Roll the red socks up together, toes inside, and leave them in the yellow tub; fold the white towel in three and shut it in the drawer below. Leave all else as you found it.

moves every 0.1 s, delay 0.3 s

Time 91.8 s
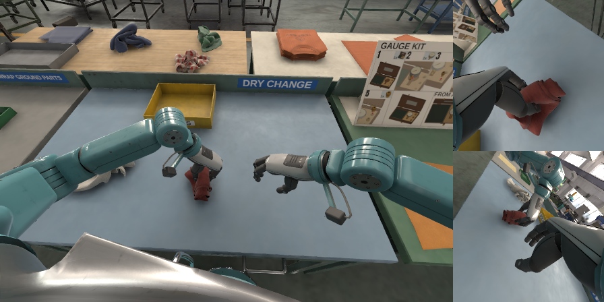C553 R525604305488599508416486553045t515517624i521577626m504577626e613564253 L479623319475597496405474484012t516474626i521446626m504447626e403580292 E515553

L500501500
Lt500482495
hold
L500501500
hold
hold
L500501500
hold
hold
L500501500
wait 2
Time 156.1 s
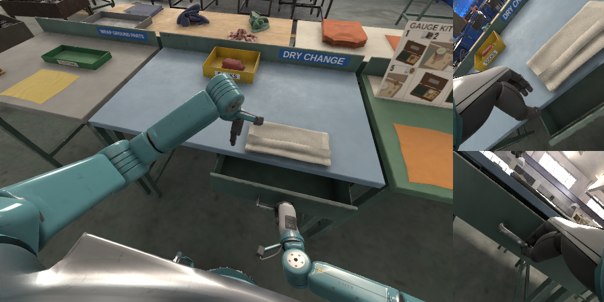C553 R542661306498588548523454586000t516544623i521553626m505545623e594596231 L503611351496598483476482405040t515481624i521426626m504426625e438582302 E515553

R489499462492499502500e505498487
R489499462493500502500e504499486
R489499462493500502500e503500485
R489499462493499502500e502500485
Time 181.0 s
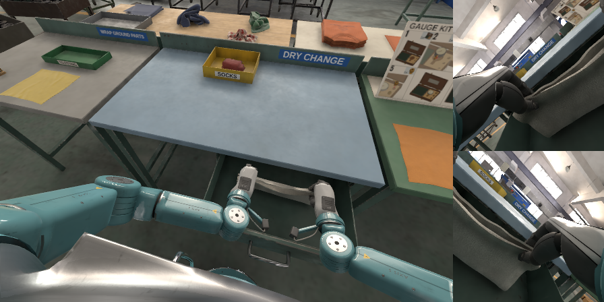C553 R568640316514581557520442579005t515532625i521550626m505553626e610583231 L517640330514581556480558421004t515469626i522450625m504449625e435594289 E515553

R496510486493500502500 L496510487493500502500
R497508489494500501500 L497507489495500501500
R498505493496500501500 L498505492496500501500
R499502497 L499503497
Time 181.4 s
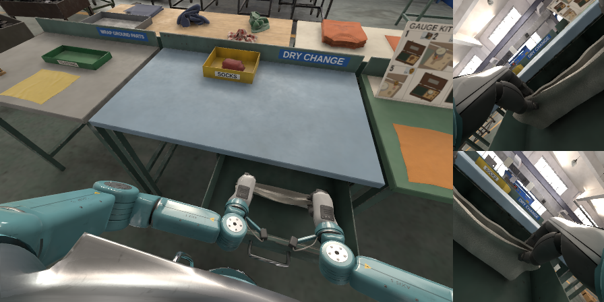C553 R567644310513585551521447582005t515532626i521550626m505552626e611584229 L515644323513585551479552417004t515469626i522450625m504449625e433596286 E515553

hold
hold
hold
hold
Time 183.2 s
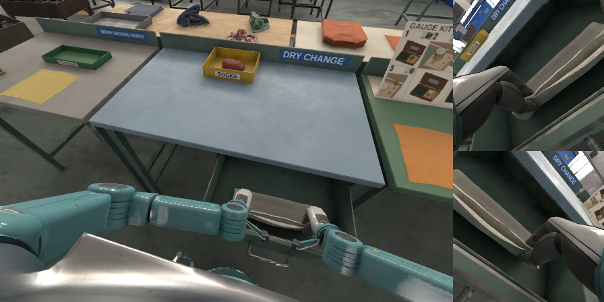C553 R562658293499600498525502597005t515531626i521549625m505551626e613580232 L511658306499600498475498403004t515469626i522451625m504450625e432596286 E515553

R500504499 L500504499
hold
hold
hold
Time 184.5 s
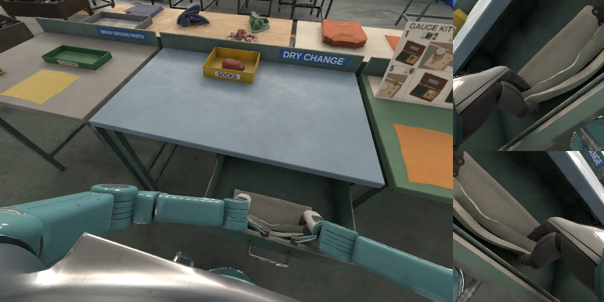C553 R561664290495598481525519595023t515527624i521565626m504566625e612580235 L510663303495598482476481405023t515473624i521435626m504434625e434596286 E515553

R498490495495500501500 L498490495494500501500i500502500
R498488494495500501500 L499487495496500501500e499496507
R498485495 L499485495497500501500
R500482496 L499482496500500501500
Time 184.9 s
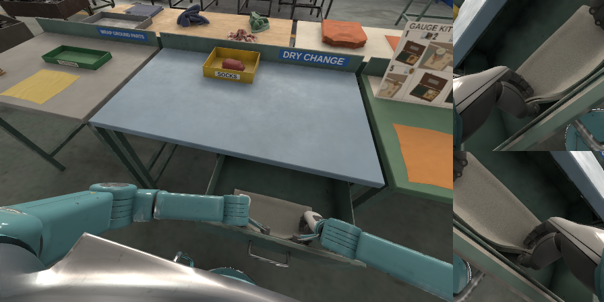C553 R561661287493597475524526594027t515526624i521568625m504568625e613579236 L509661300494596474476474407027t515474624i521432625m504433626e434596286 E515553

R500478498502500500500e507490499 L499479497502500500500
R499476499504500499500e508490498 L500476499504500499500
R500475500506500498500e507491497 L500475500505500498500
R500480500505500498500 L500479500505500499500
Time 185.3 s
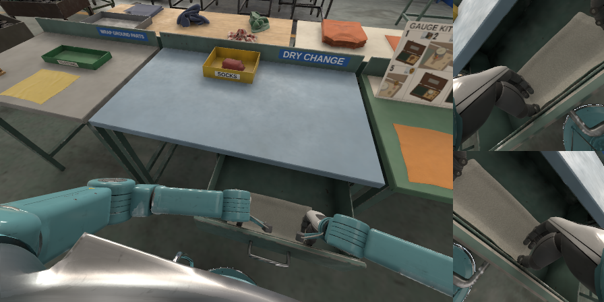C553 R561654285493596472524529593027t515526624i521568625m504568625e615576236 L509654298493596472476471407026t515474624i521432625m504433626e433594289 E515553

R500486500503500499500 L500486500504500499500
L501493500
R500498501
hold
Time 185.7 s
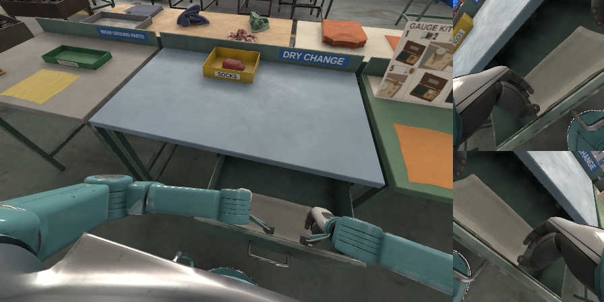C553 R560645285495598479524522595027t515526624i521568625m504568625e618572235 L509645298495598479476478405026t515474624i521433625m504433626e432593290 E515553

R500500500
R500499499501500500500t500501500i500498500m500497500 L500499501
R501495498503500500500t500504500i500496500m500495500 L499495505
R504489495506500500500i500496500 L499488510501500500500
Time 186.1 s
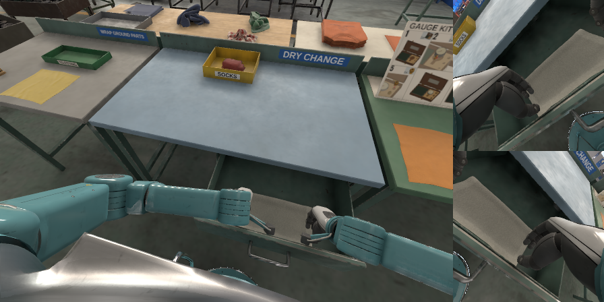C553 R561644285495598480524521595027t515526624i521568625m504568625e618572234 L509644298495598480476479405026t515474624i521433625m504433626e432593290 E515553

R506481491510500499500i500496500m500495500 L498477518
R507476485514500498500t500503500i500496500m500495500 L497469525501500500500
R507478479517500498500i500496500m500495500 L496465529502500500500e497482519
R505484473518500498500t500503500i500496500m500495500 L496465528
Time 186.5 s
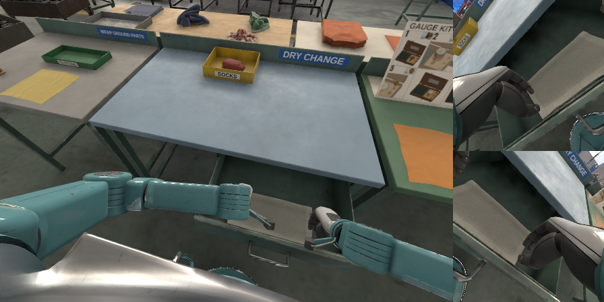C553 R562640284495599486524515596019t515529624i521564625m504563625e619571232 L509640301495598480476480405026t515474624i521433625m504433626e431592291 E515553

R502491468519500498500t500503500i500496500m500495500 L497473522501500500500
R500497464519500498500t500503500i500495500m500495500 L498482515
R499502461518500498500t500503500i500495500m500495500 L498491507501500500500
R498505461516500497500t500503500i500495500m500496500
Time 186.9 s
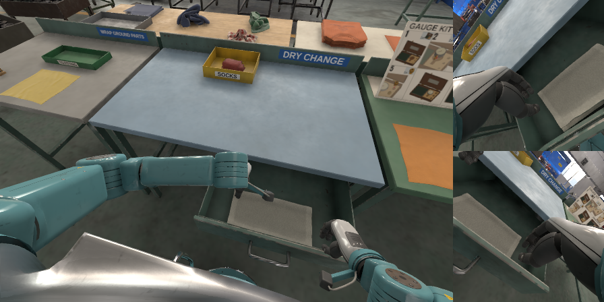C553 R564632276498599511524490597011t515532624i521559625m504557625e624566219 L507626313496598483476482405026t515474624i521433625m504433626e430585298 E515553

R497505468512499498500t500504500i500495500
R497504478508499499500e497504492
R499503489504500499500t500504501
Rt500504501
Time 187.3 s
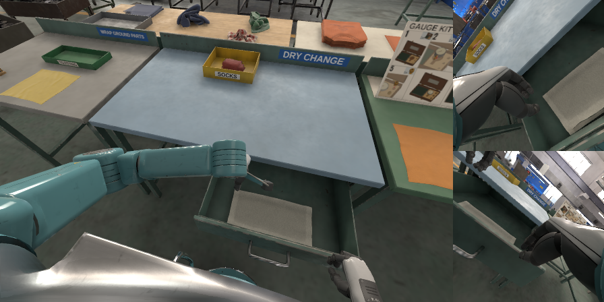C553 R564633261501594535524466591001t515536624i521553626m504551625e623566206 L506622316496599483476483405026t515474624i521433625m504433626e430583301 E515553

R500500500t500505500
R500500500500500500500t500504498i500497499m500499499
Rt500506497i499495498m500498499
Rt500503499i499496499
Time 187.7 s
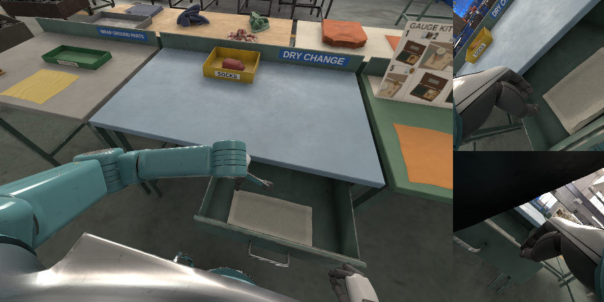C553 R564633257501592540523461589000t515540625i521551626m504551625e622567203 L506622316496599483476483405026t515474624i521433625m504433626e430583300 E515553

R500501500t500504499
R500508500502500500500
R500517500504500499500t501503499
R500530500507500498500i500497499
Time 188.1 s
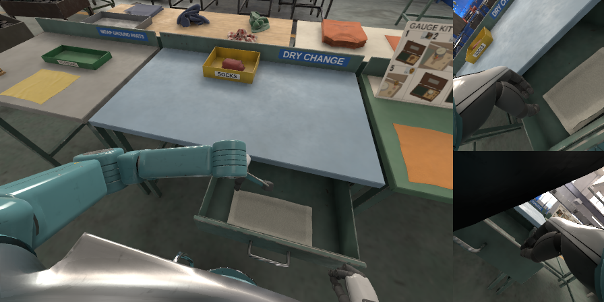C553 R564633257501592540523461589000t515541624i521551626m504549625e622567203 L506622316496599483476483405026t515474624i521433625m504433626e430583300 E515553

R500539500509500497500
R501539503510500497500t501504499
R502533508509500498500
R503523513508500498500e487517510
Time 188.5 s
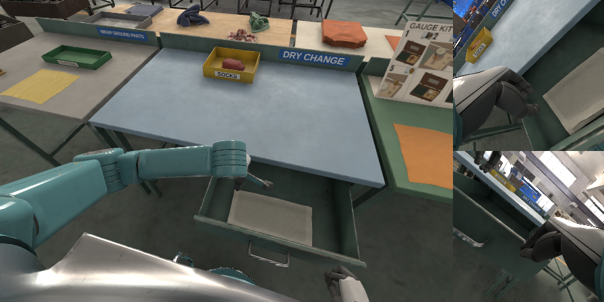C553 R564643257503588547522454586000t515540624i521550626m504549625e620572204 L506622316496599483476483405026t515474624i521433625m504433626e430583300 E515553

R505514517507500498500
R507508522506500498500
R507505526505500498500
R508502531505500498500t500503499i500498499m500502501
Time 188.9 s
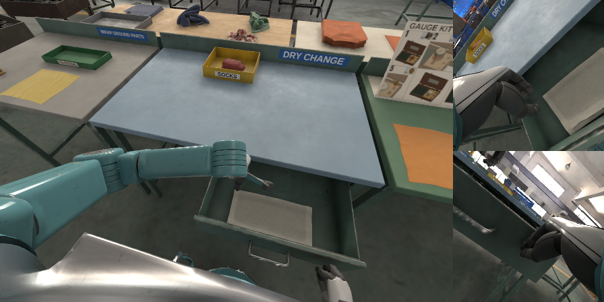C553 R565655262506581558520442579000t515540625i521550626m504549625e612583206 L506622316496599483476483404026t515474624i521433625m504433626e430583301 E515553

R510502537505500499500i500499499m500504502
R511502539504500499500
R511501539504500499500
R511500539504500499500e498503519 L501500501
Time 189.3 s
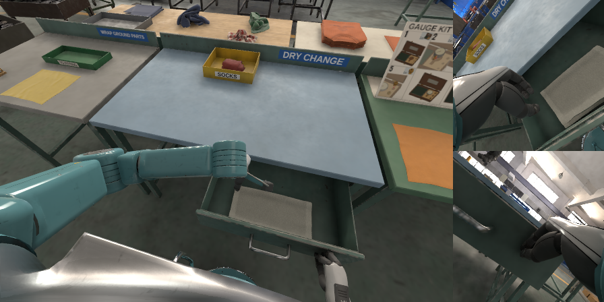C553 R567656271507576564519436574000t515539625i521550625m504545623e610586210 L506623316496599484476483404026t515474624i521433625m504433626e430583301 E515553

R510500539504500499500e497503520
R511500539504500499500t500504498e496503519
R511500539505500499500e495504518
R511500539505500499500t500505498e494504519
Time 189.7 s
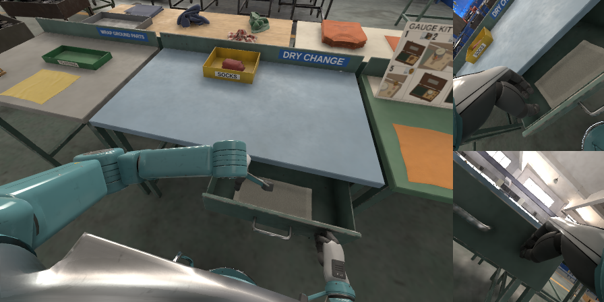C553 R572657287509571570518430569000t515538625i521548625m505544622e609587216 L506622316496599484476483404026t515474624i521433625m504433626e430583301 E515553

R510500539504500498500t500506498
R510500539504500498500
R511500538504500499500
R510499538504500499500
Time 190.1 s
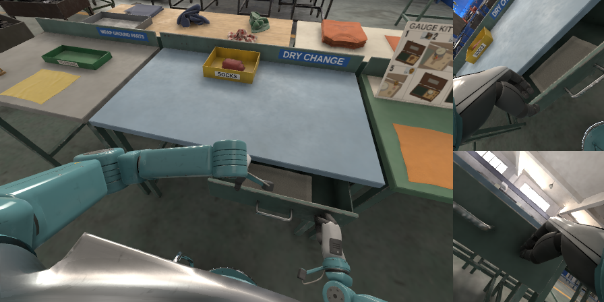C553 R575657302510566574517425564000t515538624i521547625m505544622e606589223 L506622316496599484476483404026t515474624i521433625m504433626e430583301 E515553

R510499537504500499500i501502500
R509499533504500499500t500505498
R508499528
R506498523i500503500
